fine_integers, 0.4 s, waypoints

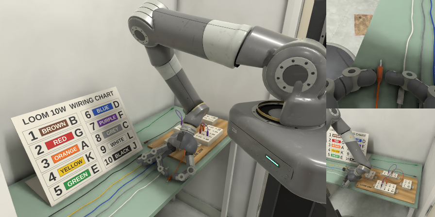R 244 -267 9, 53 44 -72, 73 -67 12, 13, tips 0 -19 157, 30 124 157, 0 17 160, -30 123 158. Base. Camera 464 377 562, -27 -88 -38, -96 29 1
24399,-26714,883,-24905,-11706,-10645,1307,0,-1908,15701,3034,12441,15695,0,1728,16014,-3034,12342,15817,0,0,0

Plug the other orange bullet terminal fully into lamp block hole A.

24423,-26789,602,-24918,-11699,-10638,409,0,-1547,15803,3034,12410,15678,0,1278,16014,-3034,12509,15652,1,-1,-1
